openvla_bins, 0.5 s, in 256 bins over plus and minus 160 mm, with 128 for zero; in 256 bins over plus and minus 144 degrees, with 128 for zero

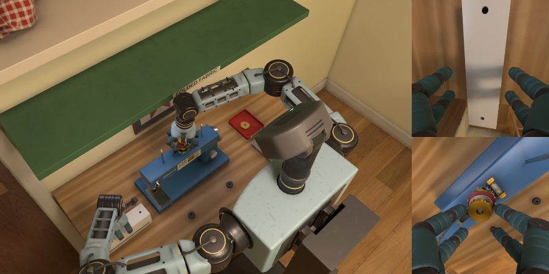R -86 26 1340, -10 55 83, 99 6 8, 36, tips 18 -26 131, 19 26 131, -19 25 131, -19 -25 131. L -312 310 1308, -11 47 88, 64 70 -30, 72, tips 19 44 131, 19 -44 131, -19 -44 131, -19 44 131. Base. Camera 1349, 0 -58 -81

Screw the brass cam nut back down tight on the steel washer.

128 128 128 128 127 127 75 128 130 128 128 126 128 128 126 128 128 129 128 128 128 128 128 128 128 165 128 128 128 128 128 128 128 128 128 128 128 128 128 128 128
